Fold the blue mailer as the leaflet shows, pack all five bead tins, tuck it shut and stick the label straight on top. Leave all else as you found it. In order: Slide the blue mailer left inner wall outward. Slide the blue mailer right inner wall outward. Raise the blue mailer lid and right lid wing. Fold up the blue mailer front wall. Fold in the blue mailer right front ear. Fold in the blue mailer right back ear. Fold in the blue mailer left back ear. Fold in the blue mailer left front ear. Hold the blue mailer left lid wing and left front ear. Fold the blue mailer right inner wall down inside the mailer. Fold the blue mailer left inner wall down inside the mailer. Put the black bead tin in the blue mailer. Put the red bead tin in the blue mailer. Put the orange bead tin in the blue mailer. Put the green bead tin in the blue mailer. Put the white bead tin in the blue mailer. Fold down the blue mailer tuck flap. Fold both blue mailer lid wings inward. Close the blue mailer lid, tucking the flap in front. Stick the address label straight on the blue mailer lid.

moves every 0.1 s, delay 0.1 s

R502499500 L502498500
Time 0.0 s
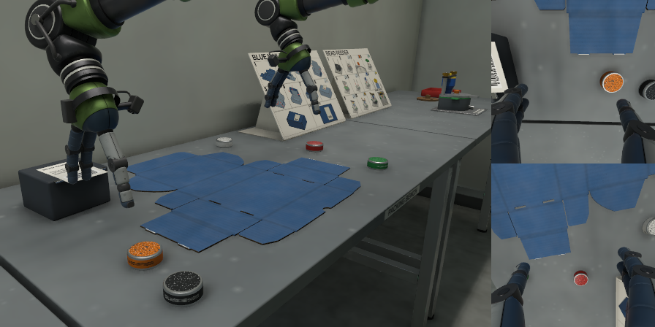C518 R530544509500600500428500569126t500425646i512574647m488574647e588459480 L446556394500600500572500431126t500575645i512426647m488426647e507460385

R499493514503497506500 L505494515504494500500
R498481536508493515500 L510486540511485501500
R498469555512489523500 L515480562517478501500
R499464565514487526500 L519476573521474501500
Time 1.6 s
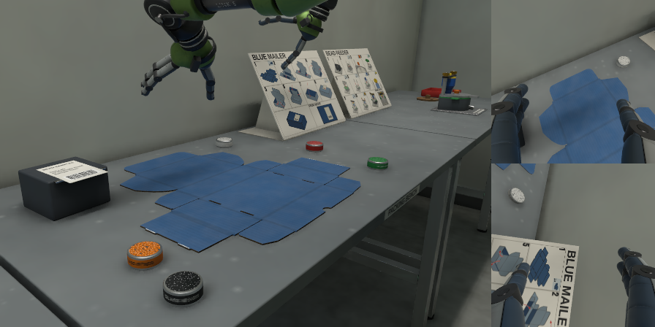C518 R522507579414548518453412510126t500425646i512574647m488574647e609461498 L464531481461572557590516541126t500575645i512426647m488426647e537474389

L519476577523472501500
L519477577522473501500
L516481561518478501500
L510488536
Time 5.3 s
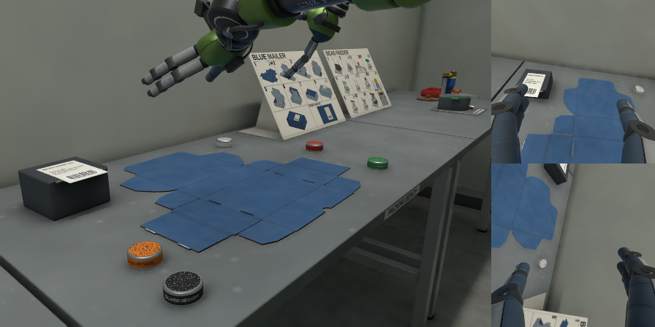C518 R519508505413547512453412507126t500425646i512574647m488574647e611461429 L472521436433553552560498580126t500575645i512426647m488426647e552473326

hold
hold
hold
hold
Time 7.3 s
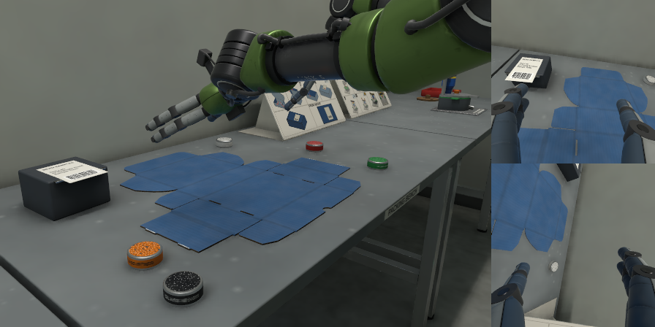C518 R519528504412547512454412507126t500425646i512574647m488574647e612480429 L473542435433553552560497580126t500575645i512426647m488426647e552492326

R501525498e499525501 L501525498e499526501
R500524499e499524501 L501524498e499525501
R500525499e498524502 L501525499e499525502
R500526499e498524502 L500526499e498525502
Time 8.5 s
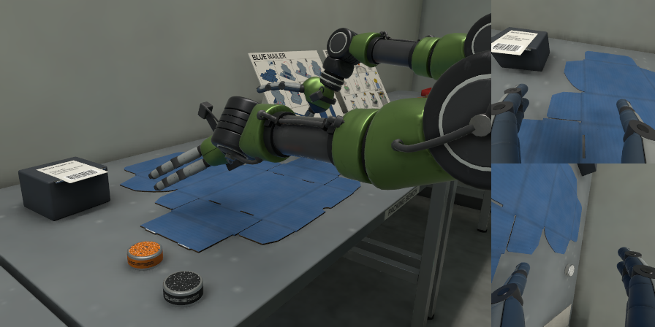C518 R519549504412547512454412507126t500425646i512574647m488574647e612504429 L473563435433553552560497580126t500575645i512426647m488426647e553516326

hold
R499516502 L497516503
R498530505 L495530506501500500500
R498535505 L495534505
R499527503 L497525502
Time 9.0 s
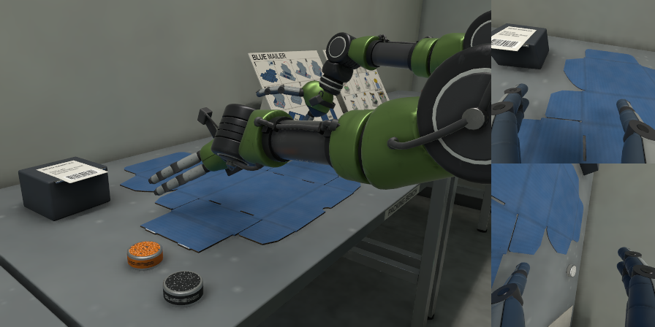C518 R519554505412547512454412507126t500425646i512574647m488574647e611503430 L472568436433553552560497580126t500575645i512426647m488426647e551515328

R501519501 L499517500
R502514499 L501513498
R502509498 L501509499
L501505499
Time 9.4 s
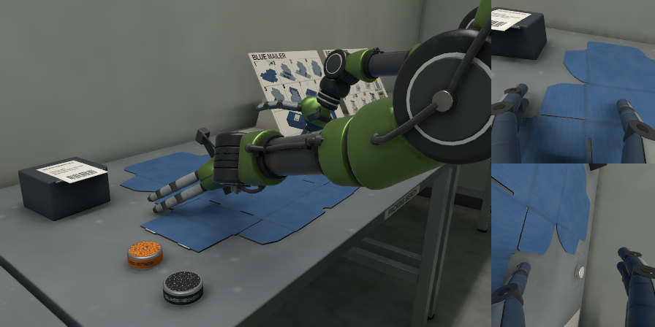C518 R519562506412546512454411507126t500427646i512574647m488574647e609500432 L471576437433553553560497580126t500575645i512426647m488426647e548513331

Rt500495498
Rt500493497
Rt500492497
Rt500491496 L501503498
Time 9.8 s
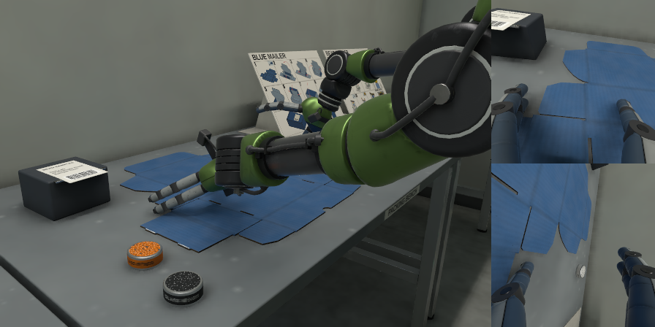C518 R519562506413547513453412507126t500430648i512574647m488574647e609500433 L471576437433552552560498580126t500575645i512426647m488425646e547512333

R504501494t500490496 L505502494m500501501
R510499490t500489495 L511500490
R521499481t500488495 L521500482m500501500
R530499474t500488495 L530500475m500501500
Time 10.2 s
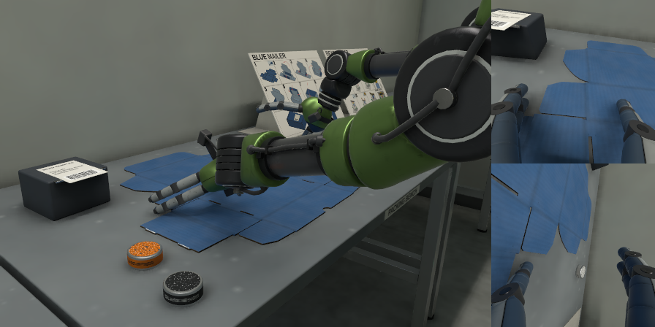C518 R520562506413547512453412506126t500429647i512574647m488574647e610501431 L472576437433552552561499580126t500575645i512426647m488426647e549513331

R536501468500501500500t500489495 L535500471
R538502467t500490495 L537501470
R537503468 L536501471501501499500
R537503468499501500500 L535501471
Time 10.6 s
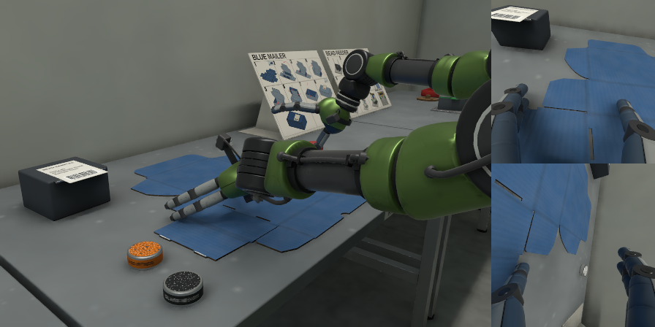C518 R530561497413547514453412506126t500424645i512574647m488574647e620511420 L482576428433553552561498579126t500575645i512426647m488426647e558519320

R537503468 L535501471
R537503467 L536501471501501499500
R538503468t500492496 L536501471
R538503468499501501500 L536501470
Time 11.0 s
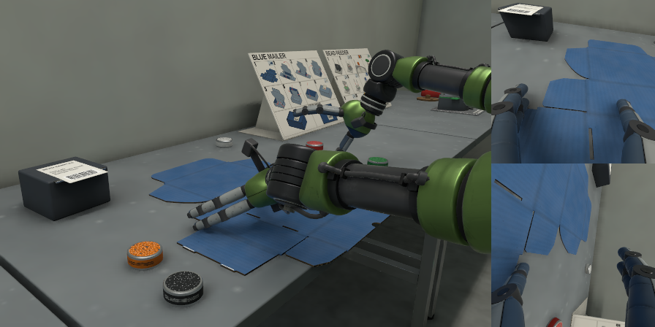C518 R542561487413547514453412507126t500424645i512574647m488574647e629518408 L494576419434552553562498579126t500575645i512426647m488426647e568522308

R537503468 L535501471
R535503469 L534501472500501499500
R525502477 L524501480
R514502487
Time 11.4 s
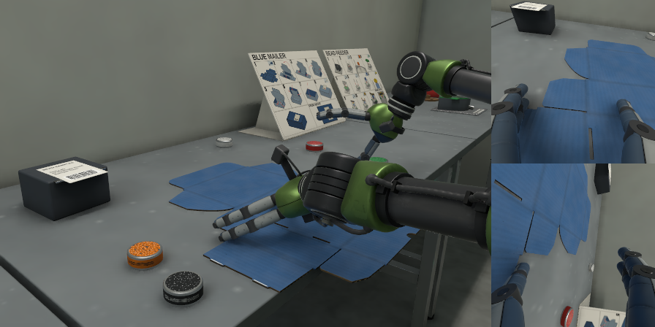C518 R555561477413547515454412508126t500425645i512574647m488574647e638522396 L505576410434552554562498578126t500575645i512426647m488426647e576523296

hold
L502501499
Rt500493497
R501500499 L502498500
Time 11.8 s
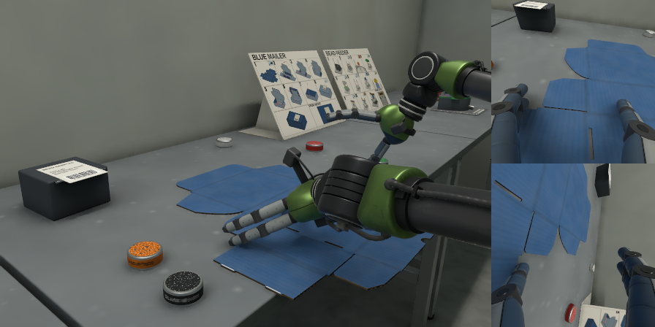C518 R558561475413547515454412508126t500424645i512574647m488574647e640522392 L508576407434553554563498578126t500575645i512426647m488426647e578523293

R499485501 L502480502
R494469505500500501500 L506462506501500500500
R483463517501498507500t500496498 L526461510501501502500
R472470529502494513500t500504502 L550475513500502505500
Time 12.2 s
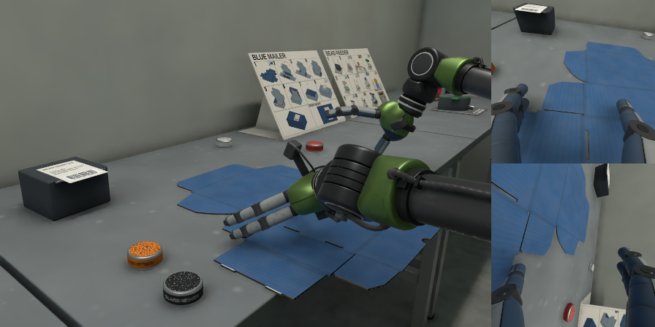C518 R557558475413547515454412508126t500419643i512574647m488574647e640522393 L509571408435553554563498578126t500575645i512426647m488426647e578523292

R464483539502492519500t500506503 L569491514499503506500
R460489545502491522500 L575495516499503507500
R459493546502491523500t500503501 L575497515499504507500
R461494544502491522500 L571497515500504507500
